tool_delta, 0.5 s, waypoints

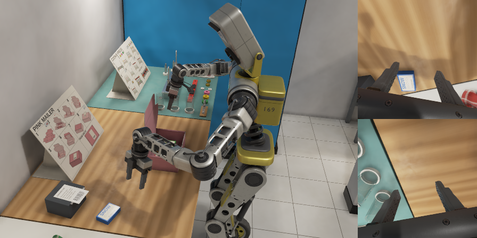R -15 979 1750, -21 98 4, -15 0 -99, 70. L -146 993 1124, -14 98 -15, 72 0 -69, 70. Base. Camera 1099, 2 52 85, 100 -3 0

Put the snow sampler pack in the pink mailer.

R500500500 L390483538493500468500 B500500500
